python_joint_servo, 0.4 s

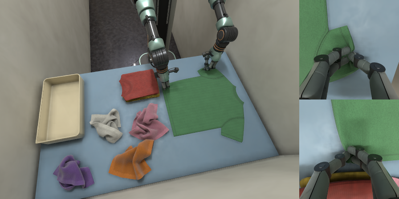R joints 19 -8 52 3 -64 1, 511 -114 20, 10 19 -98, 99 0 10, 0, tips 0 -6 147, 12 5 149, -12 12 147. L joints 3 -5 74 0 -72 -1, 434 173 18, 8 -10 -99, -100 1 -8, 0, tips 0 7 146, 12 -6 147, -12 -7 147. Torso joints 881. Base. Camera 903 -288 760, -39 8 -92, 19 98 0
right.servo_j([0.328, -0.146, 0.901, 0.055, -1.124, 0.014])
right.gripper.move(0.000)
right.move_thumb(0.000, -0.006, 0.147)
right.move_index(0.012, 0.005, 0.149)
right.move_middle(-0.012, 0.012, 0.147)
left.servo_j([0.052, -0.094, 1.283, 0.006, -1.257, -0.014])
left.gripper.move(0.000)
left.move_thumb(0.000, 0.007, 0.146)
left.move_index(0.012, -0.006, 0.147)
left.move_middle(-0.012, -0.007, 0.147)
torso.move(0.881)
base.move(0.000, 0.000, 0.000)

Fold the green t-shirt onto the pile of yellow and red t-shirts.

right.servo_j([0.333, -0.145, 0.885, 0.057, -1.112, 0.013])
right.move_thumb(0.000, 0.023, 0.126)
right.move_index(0.012, -0.023, 0.132)
right.move_middle(-0.012, -0.014, 0.134)
left.servo_j([0.052, -0.093, 1.276, 0.009, -1.254, -0.014])
left.move_thumb(0.000, -0.023, 0.126)
left.move_index(0.012, 0.019, 0.133)
left.move_middle(-0.012, 0.019, 0.134)
